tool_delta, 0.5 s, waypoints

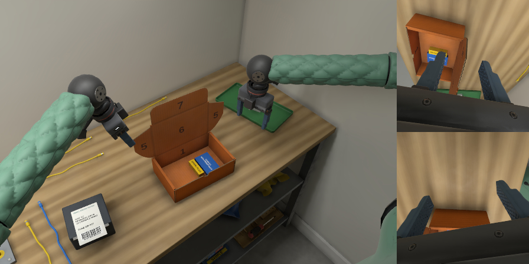R 195 783 826, 0 100 0, 76 0 -65, 93. L -207 693 652, 28 94 19, -55 0 84, 50. Base. Camera 920, 1 72 70, 100 -1 0

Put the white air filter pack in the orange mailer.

R675416510500500480500 L500500500500500500500 B500500500
